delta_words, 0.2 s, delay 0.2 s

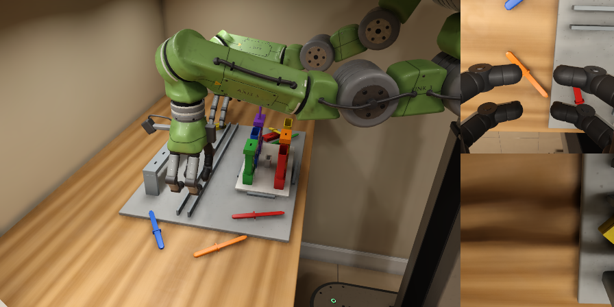R -17 524 1218, 3 100 9, -32 9 -94, 126, tips 18 -101 127, 18 102 129, -18 103 128, -18 -102 129. L -75 411 603, 0 100 0, 24 0 97, 24, tips 18 20 131, 18 -20 130, -18 -20 130, -18 20 131. Base. Camera 549, 0 49 87, 100 0 0

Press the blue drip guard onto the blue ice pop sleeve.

R right 22 down 2 near 24 tipaway 1 cw 15 tipright 1t500500500i500500500m500499501r500501500 L right 0 open 1t500500500i500499500m500499500r500501499 B500500500
